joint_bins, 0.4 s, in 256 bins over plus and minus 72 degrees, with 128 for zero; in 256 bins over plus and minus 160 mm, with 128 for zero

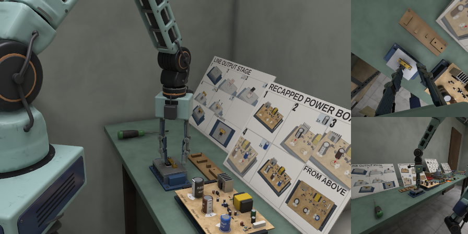R joints 23 42 -4 108 4 30 154, 452 -206 78, -1 -1 -100, -6 -100 1, 47. Torso joints 386. Base. Camera -444 -375 522, 93 17 -34, 19 -98 1

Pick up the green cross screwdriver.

119 126 132 123 117 131 113 88 128 128 128 128
